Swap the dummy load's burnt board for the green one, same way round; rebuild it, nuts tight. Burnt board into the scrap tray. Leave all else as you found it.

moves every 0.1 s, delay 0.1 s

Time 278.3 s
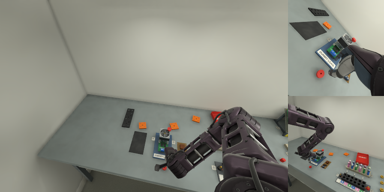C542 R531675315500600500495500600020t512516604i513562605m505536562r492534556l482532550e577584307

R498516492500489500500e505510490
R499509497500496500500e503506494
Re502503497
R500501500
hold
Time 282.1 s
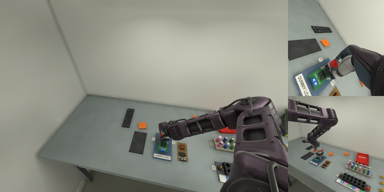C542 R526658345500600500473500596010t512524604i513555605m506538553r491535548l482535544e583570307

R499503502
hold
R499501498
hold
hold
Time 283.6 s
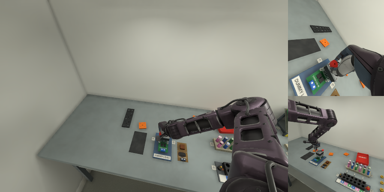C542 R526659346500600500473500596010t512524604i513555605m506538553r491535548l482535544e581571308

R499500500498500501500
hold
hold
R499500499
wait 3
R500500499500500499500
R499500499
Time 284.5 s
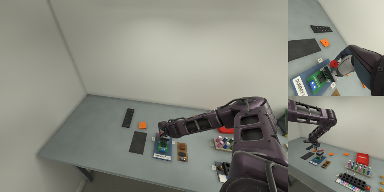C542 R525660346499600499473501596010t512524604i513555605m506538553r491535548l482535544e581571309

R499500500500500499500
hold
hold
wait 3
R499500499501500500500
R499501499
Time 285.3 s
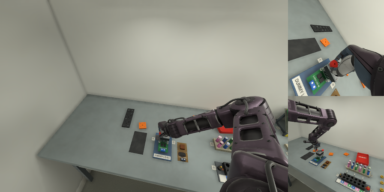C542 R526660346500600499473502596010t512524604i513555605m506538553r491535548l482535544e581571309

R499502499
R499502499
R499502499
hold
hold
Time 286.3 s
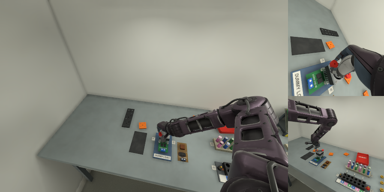C542 R525661347500600500445500583010t512524604i512555605m506538553r491535548l482535544e582570309

R498500500500443500500
R498500500500443500500e475501515
R498501499500443500500e480517508
R500502498500444499500i501496498e479527506
R501502498500443499500e470528508
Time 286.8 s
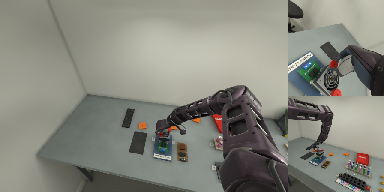C542 R525662347499600501400499492010t511523605i513554605m506537554r491536548l482535544e571568316

R500502498499447499500
R499501498499468499500
R499500497499492500500
R500500497500523500500
R500499497500548500500t496506498i502493499
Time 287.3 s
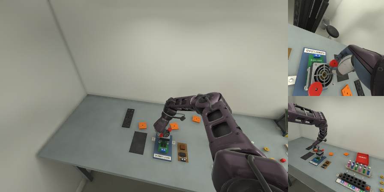C542 R526663347500600500429500430011t515524604i512556605m506537554r491536548l482535544e559576319

R500499497500559500500
R500499498500562501500
R499499499500562501500t503505499i500494499l500500501
R498499499500563501500
R498498499500563502500e505488499
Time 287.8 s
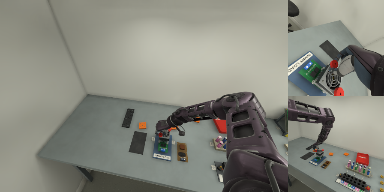C542 R525663347501600500402501521010t509524604i514556605m506537554r491536548l482535544e577569312

R499498500500561501500e506506495
R501500498499561500500t504508498e506520492
R501500497499560499500t505509498i500497499
R500500498499561500500
R499500498500561500500t502507499i500495499e472518512
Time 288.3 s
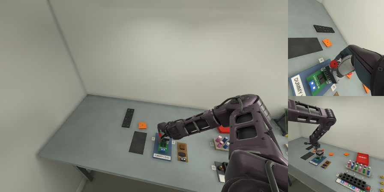C542 R525663347500600500478500598010t512524604i513555605m506537554r491536548l482535544e577572311

R499500498500561500500e465514515
R498500498499562499500e455504520
R498500498499561499500e444490524
R499500499500561499500t501504499i501495499e446484520
R500500499500561499500t500501500i500498500e453489513
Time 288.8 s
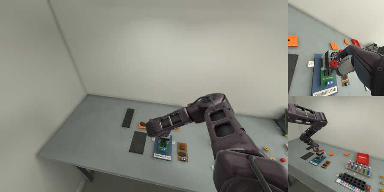C542 R525663346500600499578501563010t513524604i513556605m506537554r491536548l482535544e557575320

R499499499500554500500t500499500i500501500e466494507
R499499500500512500500t501498500i500504500e484492504
R500500500500466500500t501496500i500505500
R500499498500443500500
R499499497500439500500i500502500e536498494
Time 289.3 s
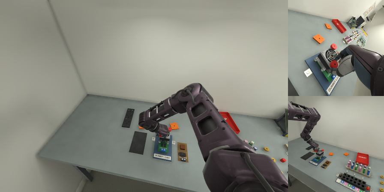C542 R526663346500600500597500525015t513521605i513558605m506537554r491536548l482535544e545570323

R499500498500439501500t500498500e554510485
R500500499500439501500t500499500m500499504r500498502l500500501e562514477
R500499500501440501500m500500505r500499503e561512471
R500498500501440500500i500501500m500499506l501498503e552505472
R500498500501440500500m500500505r500498503l501498503
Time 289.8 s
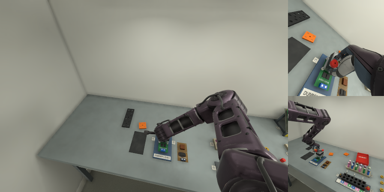C542 R525664346500600499519501598018t513518605i513560605m506536557r491535550l481535545e569573315

R499499500501439501500r500498503l500500503
R499499501500439501500r500499503l500500502
R500499501500440501500
R499499501500440501500
R498498501501439501500r500501501l500500501e481502512
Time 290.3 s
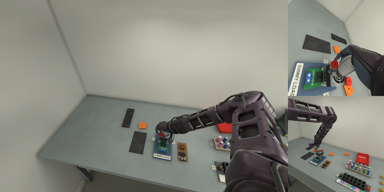C542 R525663346500600500420500560018t513518605i513561605m506536562r491533554l482533549e579567311

R498498501500440500500e482516507
R502500499499439498500t500501500i500495500
R502501498499440499500
R499500498500444500500
R498499498500464500500t500502500i500499500
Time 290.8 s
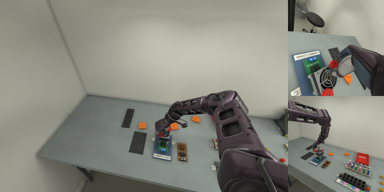C542 R525663347500600500411500454017t513518605i513559605m506536562r492534555l482533550e565573317

Rt500507499i500494499m500500499r500500499l501500499
Rt500508498i500493498m500500497r500500497l501500498
hold
R500499499500504500500t501506499i501494499m500500497l500500498
R499499499500525500500i501494499m500500497r500500498l500500498
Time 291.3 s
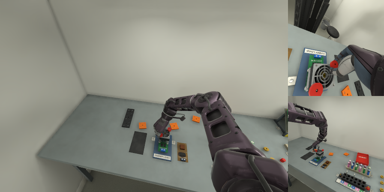C542 R525663347500600500430500429011t512523604i512555605m506536560r492534553l482533548e558576319

R499499499500547500500r500500498
R500499499500559500500m500500498r500500498l500500498
R500499499500561500500m500500498r500501498
R500499499500561500500
R499499499500562501500
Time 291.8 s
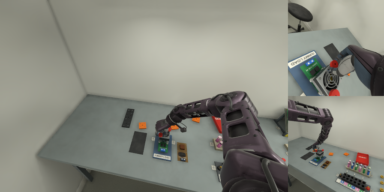C542 R525663347501600500400501499010t512523604i513556605m506536556r492534550l482533546e573570314

R499499499501561501500m500501499r500501499l500501499e506491498
R499499499501561501500e506505495
R500499499500561499500e506520492
R501499498499560499500
R501500498499561499500
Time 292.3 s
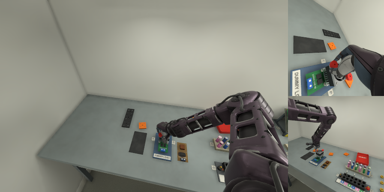C542 R525663347499600500457499590011t512522604i513555605m506537555r492535549l482534544e579570311

R500500498500561499500e470518513
R500500498500561499500e463513516
R499500498500561499500e455503520
R499500498500560499500e445489524
R499499498500560499500t500503499i500495499e445484521
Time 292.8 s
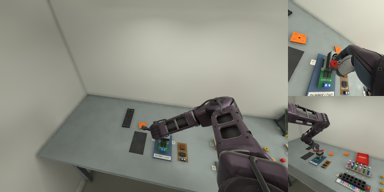C542 R525663346499600499563501578011t513524604i513556605m506537555r492535549l482534544e563577317

R500499499500560499500t500501500i500498500e454489513
R500499499500554499500t500499500i500501500e465494507
R499499499500511499500t500497500i500504500
R500499499500465500500t500496500i500505500e502486503
R501499498500444500500e518486500
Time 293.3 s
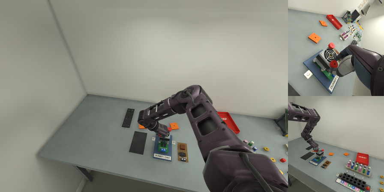C542 R526663346500600500600500507013t513522604i513557605m506537555r492535549l482534544e544572323

R500499497499440500500m500499503r500499502l500499502e535498494
R499500498499439500500m500500505r500498503l500499503e554510485
R499500499500439501500t500499500m500499506r500498503e563514477
R500499500501439501500r500499503l500500502e562512471
R500498500502439501500m499500503e552504472
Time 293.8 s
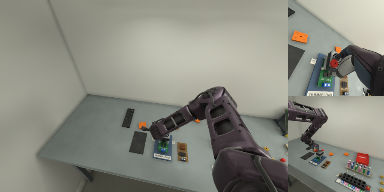C542 R525663346500600499541501591018t513518604i513561606m506537559r492533552l482533547e563572319

R500498500501439501500r500500502l501500501e541496476
R500499500501439500500l501500501
R499499501501438501500m500500501r500500502l500500501
R499499501500439501500l500500501
R499499501500440501500
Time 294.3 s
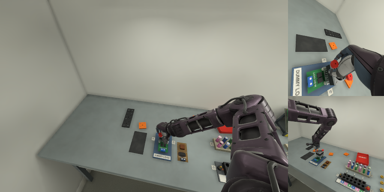C542 R525663346501600500435500576018t513518604i513561606m505536562r492533554l482533549e580569310

R499498502501439501500r500501501e478498514
R499498501500439500500l500500501e481516508
R501500498499440498500t500505500i500494500e477524507
R502501497500441498500
R500500498500444500500i500494500
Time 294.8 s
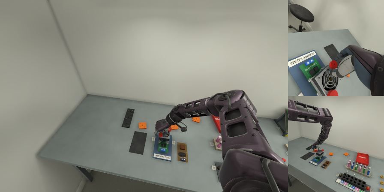C542 R525663347500600501403500474018t513518604i513560606m505536562r492534556l482533550e570572316

R498499499499464500500t500504500i500499499
Rt500504500
R500498498500498500500t500503499i500494499r500500499
Rt500506498i501491498m500500498r500500497l501500498
R499499498m500500497
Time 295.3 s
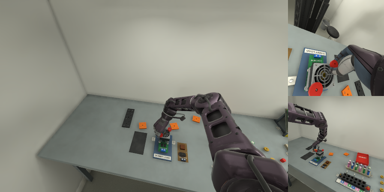C542 R525663347500600500430500428011t513523605i513557605m505536562r492534556l482533550e558576319

R499499499500505499500t501503499i501494499
R499499499500525499500m500500497r500500498l500500498
R500499499500547500500t501504499r500500498l500500498
R501499499501559501500i500496499m500500498
R501499499501561501500
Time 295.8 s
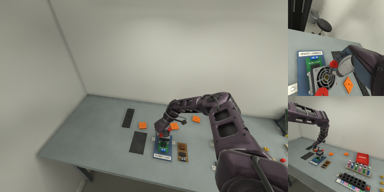C542 R525663347501600500410501457011t513522604i513555605m505537558r492534552l482533547e567574317

R500499499500561500500
R499499499500561500500i500494499r500501499
R498499499500561501500t501505499i500493498m500500499e505488499
R499499500501561501500l500501499e506505495
R501500499500560499500t502509499i501495499m500501498r499501499e506520492
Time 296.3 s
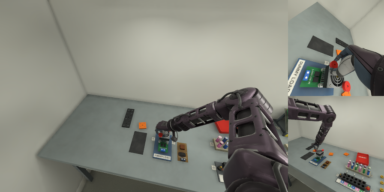C542 R525663347499600500422499563012t512521604i513554605m505536557r492534551l482533546e577566312

R501499498499560499500r499501498l500501499
R501499498500561499500l500500499
R500500498500560499500t501506498i501492498r500500499e470517513
R500500499500560499500e463513516
R499501499500561499500e454504520
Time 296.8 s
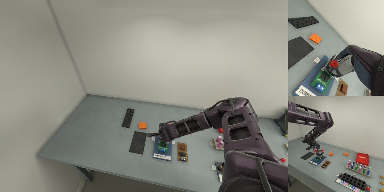C542 R525663346499600499522501597010t513524604i513556606m505537555r491535549l482534545e572576313

R499500498500560499500e447490523
R500499498500561499500t500504499i500494499e445484521
R500499499500561499500t500501500i500498500e452488514
R499499499500552499500t499499500i500501500e465494507
R499499498500511500500t499498500i500504500
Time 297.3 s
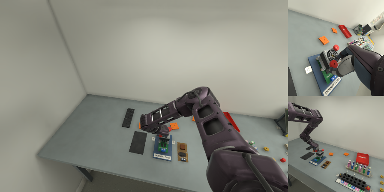C542 R526663346500600500597500523012t514522604i513555606m505537555r491535549l482534545e547572323

R500499499500466500500t500496500i500505500e504487502
R501499499500444500500
R500500498499439500500t500498500i500503500m500500501r500500501l500500501e535498494
R499500498499439500500t500499500m500499504r500499503l500499502e554511485
R499499499501440501500m500500505r500499504l501499503e562515477
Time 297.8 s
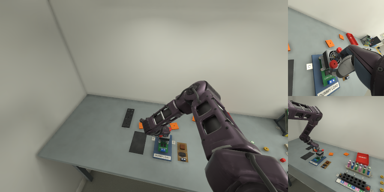C542 R526663346500600499576500565018t513519604i513561606m505537555r491535549l482534545e551568323

R500499499501439501500m500500505r500499504e562513471
R500498500501439501500r500500504l501499502e554504471
R500498501501439500500m500500502r500500502
R500499501501439500500r500500502l500500501
R499499501501439501500l500500501
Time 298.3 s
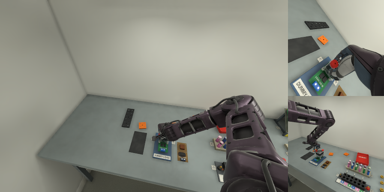C542 R525663346501600499475501597019t513518604i513562606m505537561r492534555l482533548e577572311

R499499501500439501500m500500501l500500501
R500499501500439501500l500500501
R499498501500440501500e481501512
R499498500500440500500e482517508
R501500499500440499500t499504501i499494500e476524508
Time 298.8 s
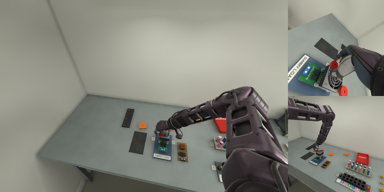C542 R524663347499600501402499519018t513518604i513562606m505537562r492534556l482533550e574567314

R502500498500440499500
R500500498499444499500i500494499
R498499499499464500500t500506500i501495500
R498499498499487500500t500506499i500498499
R500498498500498500500t500504499i500496499
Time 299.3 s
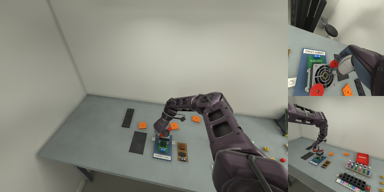C542 R525663347500600500429500430012t513522605i512557606m505537562r492534556l482533550e559576319

Rt501508498i501492498m500500498r500500498l500500499
Rm500500497l501500498
Rr500500497
R499499498500513500500i501492498m500500497l501500498
R500499498501537500500m500500497r500500498l500500498
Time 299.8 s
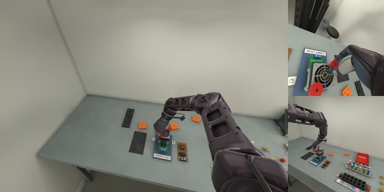C542 R525663347500600500430500429011t512523605i513556605m505537560r492534554l482533548e558576319

R500499499501555500500t501508498r500500498l500500498
R500499499500561500500
R500499499500561500500m500500497r500500498l500501498
R499499499500561501500
R499498499500562501500
